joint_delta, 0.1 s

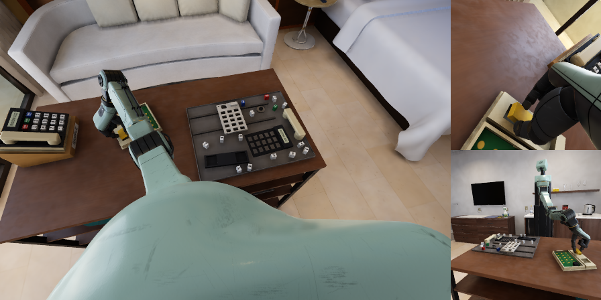R joints -14 51 47 29 -93 -89, 720 248 853, 11 -11 -99, -23 96 -14, 13, tips 19 34 149, 21 77 150, 9 54 76, -13 52 68. Torso joints 605. Base. Head -20 60. Camera 92 -23 1567, 46 -17 -87, -35 -94 0

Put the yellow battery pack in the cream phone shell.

R499502488500509496487t501513497i501488497m500500500r500499500
